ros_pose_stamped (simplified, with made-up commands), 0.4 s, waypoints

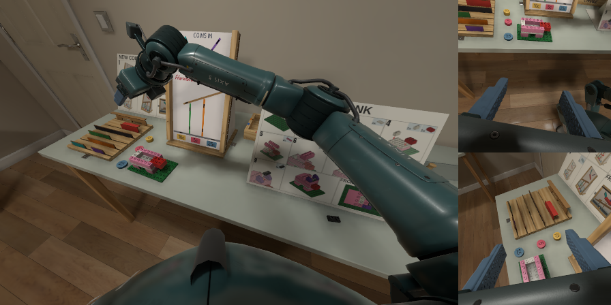R 558 218 266, 47 68 -56, 82 -57 0, 84. L 229 471 223, 59 -49 -64, -64 -76 -1, 73. Base. Head -5 43. Camera 112 -7 440, 73 -6 -68, -9 -100 0
right_pose: {position: {x: 0.5580, y: 0.2180, z: 0.2663}, orientation: {x: -0.784, y: -0.410, z: -0.413, w: 0.216}}
right_gripper: {position: 0.0845}
left_pose: {position: {x: 0.2288, y: 0.4714, z: 0.2229}, orientation: {x: 0.850, y: -0.312, z: 0.400, w: 0.142}}
left_gripper: {position: 0.0734}
base: {forward: 0.0000, left: 0.0000, turn_left: 0.000}
head: {pan: -0.089, tilt: 0.752}

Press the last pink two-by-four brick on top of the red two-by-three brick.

right_pose: {position: {x: 0.5640, y: 0.1263, z: 0.3806}, orientation: {x: -0.802, y: -0.365, z: -0.431, w: 0.195}}
base: {forward: 0.0001, left: -0.0002, turn_left: 0.000}
